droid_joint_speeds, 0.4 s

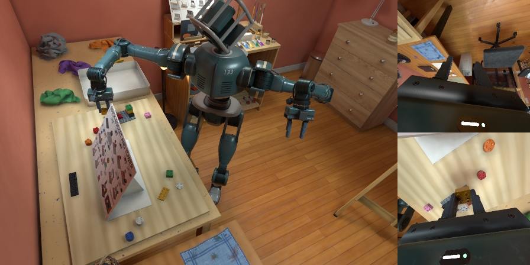R joints 90 96 -87 106 -89 93 -17, 338 -507 166, 1 1 -100, 45 -89 0, 31. L joints 122 107 -88 139 -91 99 -136, 304 413 283, 45 12 -88, -25 97 0, 50. Torso joints 381. Base. Camera 1176 181 1037, -69 -15 -71, -29 96 7

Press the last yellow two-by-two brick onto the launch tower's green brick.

[0.00, 0.00, 0.00, 0.00, 0.00, 0.00, 0.00, 1.00, 0.00, 0.00, 0.00, 0.00, 0.00, 0.00, 0.00, 0.55, 0.000, -0.083, 0.035, -0.006]
